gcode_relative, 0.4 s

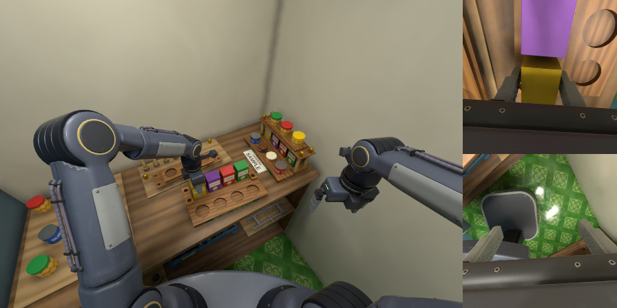R 310 -289 232, 0 0 -100, 0 -100 0, 110. L 486 148 79, 0 0 -100, -90 -44 0, 52. Base. Head 1 46. Camera 52 1 726, 69 1 -73, 1 -100 0

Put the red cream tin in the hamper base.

T2 G91 G1 X0.4 Y0.4 Z12.9 A0.0 B0.0 C0.0 S52.4
